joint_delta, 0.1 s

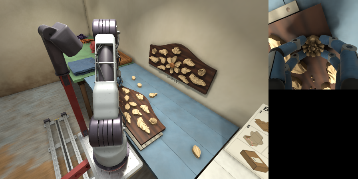R joints -59 40 96 0 46 77, 610 504 38, 0 -2 -100, 95 -31 0, 25, tips 18 -21 146, 18 21 146, -18 23 146, -18 -23 146. Torso joints 348. Base. Camera 203 -312 669, 47 64 -60, 81 -58 1

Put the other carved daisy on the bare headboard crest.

R500500501500499500504t500498500i500502500m500502500r500498500 B500500500
